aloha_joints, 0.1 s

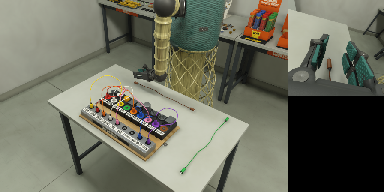R joints 113 10 -7 127 -59 -59 12, 305 -461 103, -71 -61 -35, -66 75 0, 42. Torso joints 809. Base. Camera 1810 -466 1034, -80 2 -60, 4 100 -1
[1.964, 0.181, -0.117, 2.214, -1.026, -1.031, 0.212, 0.37, 0.809, 0.000, 0.000, 0.000]

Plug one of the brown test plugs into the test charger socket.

[1.846, 0.109, -0.104, 2.182, -1.096, -1.009, 0.277, 0.37, 0.809, 0.000, 0.000, 0.000]
